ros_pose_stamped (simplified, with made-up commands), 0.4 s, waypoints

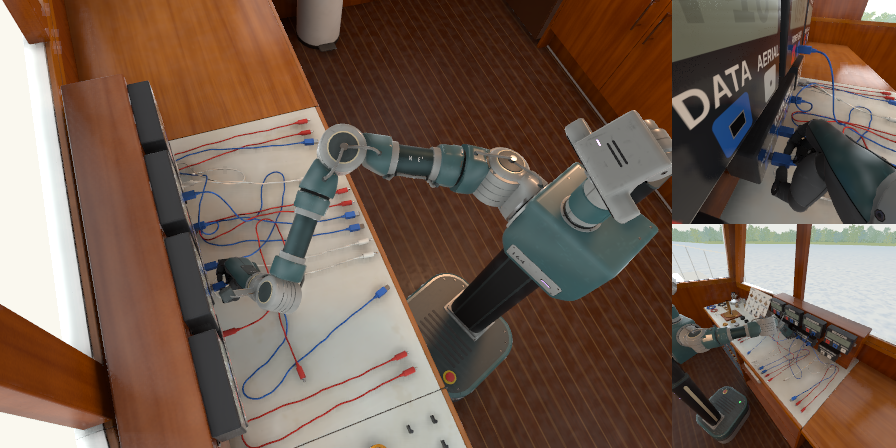R 628 -426 879, 49 -22 -84, -39 -92 2, 8, tips 18 31 107, 18 64 108, 6 44 70, -10 41 63, -22 39 57. Base. Camera 745 -10 1985, -35 -30 -89, -76 64 8
pose: {position: {x: 0.6283, y: -0.4262, z: 0.8789}, orientation: {x: 0.942, y: -0.186, z: 0.271, w: 0.065}}
gripper: {position: 0.0079}
thumb: {thumb_x: 0.0176, thumb_y: 0.0308, thumb_z: 0.1067}
index: {index_x: 0.0178, index_y: 0.0636, index_z: 0.1077}
middle: {middle_x: 0.0063, middle_y: 0.0439, middle_z: 0.0702}
ring: {ring_x: -0.0099, ring_y: 0.0409, ring_z: 0.0631}
little: {little_x: -0.0217, little_y: 0.0393, little_z: 0.0565}
base: {forward: 0.0000, left: 0.0000, turn_left: 0.000}

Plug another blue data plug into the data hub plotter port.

pose: {position: {x: 0.6106, y: -0.4243, z: 0.8769}, orientation: {x: 0.960, y: -0.157, z: 0.227, w: 0.044}}
gripper: {position: 0.0116}
thumb: {thumb_x: 0.0177, thumb_y: 0.0277, thumb_z: 0.1064}
index: {index_x: 0.0172, index_y: 0.0661, index_z: 0.1078}
middle: {middle_x: 0.0063, middle_y: 0.0433, middle_z: 0.0739}
ring: {ring_x: -0.0100, ring_y: 0.0401, ring_z: 0.0657}
little: {little_x: -0.0214, little_y: 0.0395, little_z: 0.0582}
base: {forward: -0.0002, left: 0.0000, turn_left: -0.001}
